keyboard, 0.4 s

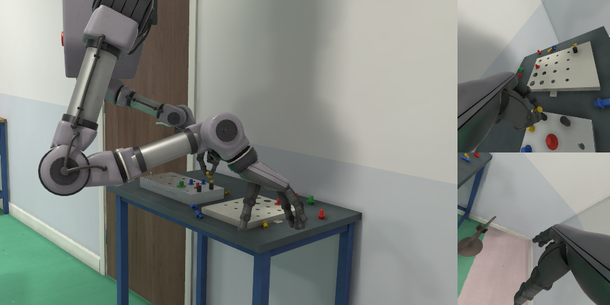R 95 342 1034, 5 98 -18, 96 1 29, 96, tips 15 -12 123, 26 105 124, 5 106 125, -16 106 122, -40 102 103. L -56 399 1773, 3 100 -1, -99 3 16, 0, tips 13 -34 124, 21 -54 125, 5 -45 63, -12 -43 56, -28 -40 51. Base. Camera 500, 1 18 98, 100 -3 0

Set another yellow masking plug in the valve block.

L> a33 s9 k14 e17 j10 x1 thumb 1 0 -1
